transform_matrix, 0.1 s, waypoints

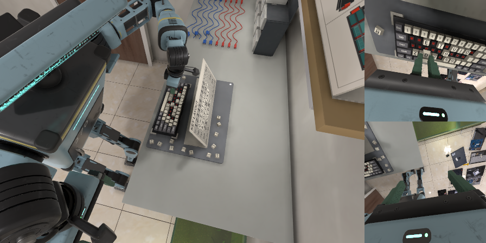R 344 -262 335, 0 0 -100, 0 -100 0, 110. L 351 286 70, -13 0 -99, 1 -100 0, 15. Base. Camera 530 -233 770, -12 46 -88, 97 24 -1
right matrix: 1.000 0.000 0.003 0.344 0.000 -1.000 0.000 -0.262 0.003 0.000 -1.000 0.335; gripper: 0.110
left matrix: 0.991 0.008 -0.131 0.351 0.008 -1.000 0.002 0.286 -0.131 -0.003 -0.991 0.070; gripper: 0.015
base: 0.000 0.000 0.000

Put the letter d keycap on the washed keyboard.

right matrix: 1.000 0.000 0.001 0.344 0.000 -1.000 0.000 -0.262 0.001 0.000 -1.000 0.335
left matrix: 0.991 0.006 -0.132 0.350 0.006 -1.000 0.002 0.285 -0.132 -0.003 -0.991 0.061; gripper: 0.009
